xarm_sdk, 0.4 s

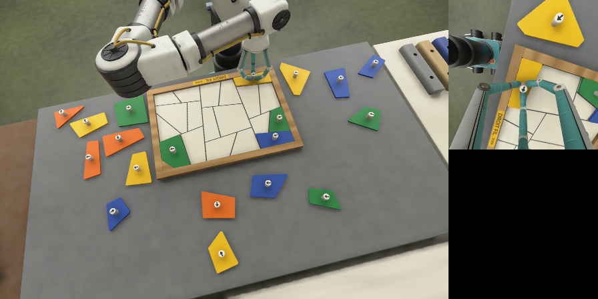R 338 -54 28, 2 3 -100, 92 -40 0, 10, tips 0 -11 199, 10 6 200, -10 5 199. Base. Camera 814 -352 700, -36 12 -92, 41 91 -4
arm.set_servo_cartesian([337.5, -54.4, 28.0, 179.7, -2.2, 66.4])
arm.set_gripper_position(49)
arm.move_thumb(0.0, -11.1, 199.3)
arm.move_index(10.1, 5.8, 199.6)
arm.move_middle(-10.0, 5.5, 198.7)
base.move(0.0, 0.0, 0.0)

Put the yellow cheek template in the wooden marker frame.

arm.set_servo_cartesian([336.7, -53.6, 27.2, 179.8, -2.2, 66.5])
arm.set_gripper_position(90)
arm.move_thumb(0.0, -17.3, 199.2)
arm.move_index(15.2, 8.8, 199.7)
arm.move_middle(-14.9, 8.4, 198.8)
base.move(0.0, 0.1, 0.0)
